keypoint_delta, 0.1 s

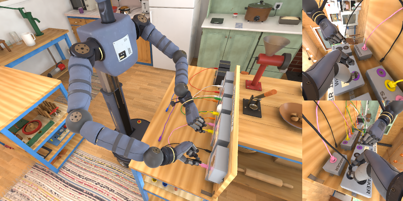R 149 659 289, 75 58 -31, 38 0 92, 2, tips 15 34 124, 16 57 126, 7 45 64, -11 43 56, -22 42 51. L 218 658 454, 76 57 -31, 38 0 92, 12, tips 15 -28 124, 16 -66 126, 6 -44 74, -10 -40 66, -21 -39 59. Base. Camera 1691, -5 70 71, 100 7 0

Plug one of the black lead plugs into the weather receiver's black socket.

R514497491500505511496505503t502511497i502488496m500500499r500500500l501500500 L500500500498500496502500504t500500500i499500500m500500500r500500500l500500500 B500500500
